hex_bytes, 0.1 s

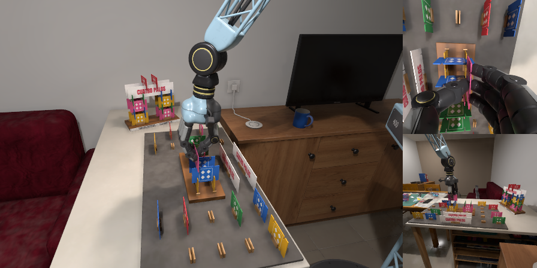R -11 384 616, -11 99 -2, -97 -12 -19, 0, tips 0 -12 175, 30 8 178, 0 9 177, -30 8 178. Base. Camera 552, 1 47 88, 100 -2 0

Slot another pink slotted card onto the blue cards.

8017F983F800800800FFF800800800800800800800800800800800800800800800
